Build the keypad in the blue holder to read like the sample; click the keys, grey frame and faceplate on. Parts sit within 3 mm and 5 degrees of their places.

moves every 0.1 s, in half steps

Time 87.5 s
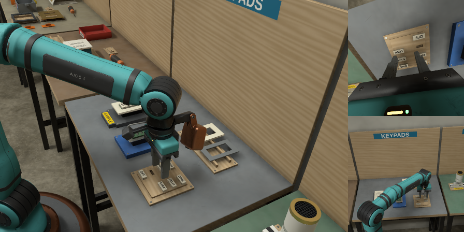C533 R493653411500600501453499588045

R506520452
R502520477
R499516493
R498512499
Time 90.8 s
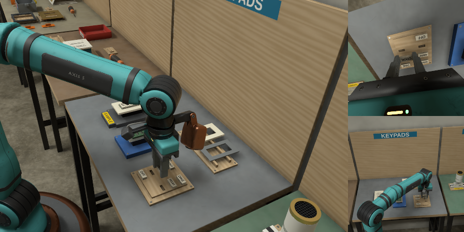C533 R492649412500600500453500588033

R466474618
R462490626
R461496627
R461498627
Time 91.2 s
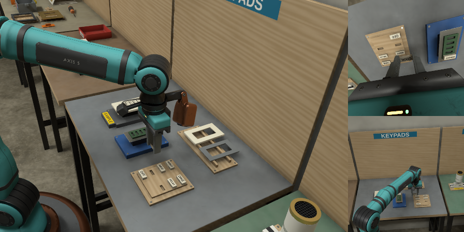C533 R487646432500600499452501588033

R461500627
R465500620
R467502610
R474506591
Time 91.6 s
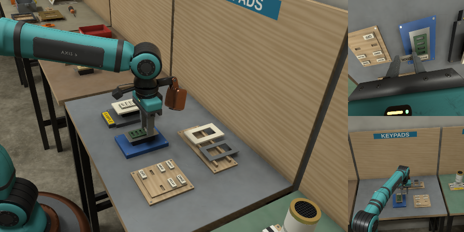C533 R481647452501600499452501588033

R478510571
R486514544
R493518521
R497516507
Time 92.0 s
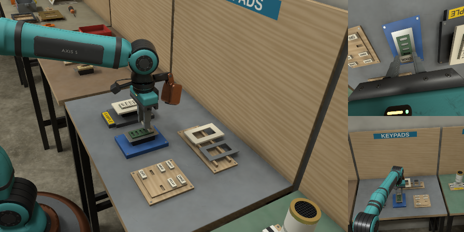C533 R478649461500600500452500588033

R497512501
hold
hold
hold
R498502499
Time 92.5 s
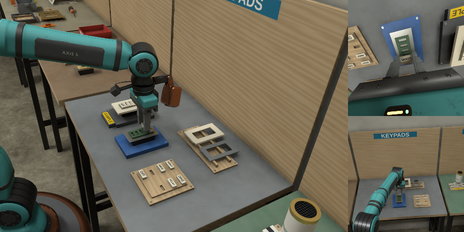C533 R478651462500600500452500588033

R498508499
R498510499
R498512499
R498512499
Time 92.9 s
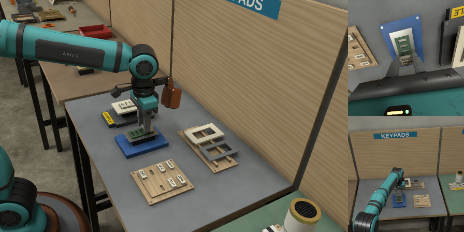C533 R478652462500600500452500588033

R498514499
R498516499
R498516499
R498518499
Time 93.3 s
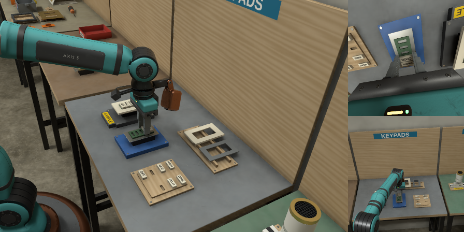C533 R478654462501600500452500588033

R498518499
R498512499
R498506499
R498500499
R498494499
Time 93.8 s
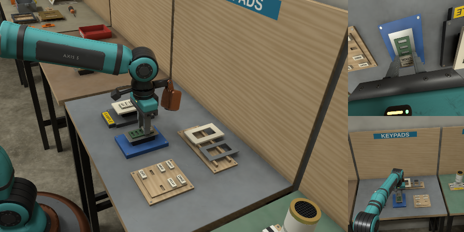C533 R478654462500600500453500588033

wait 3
R498496499
R498498499500500500512
hold
hold
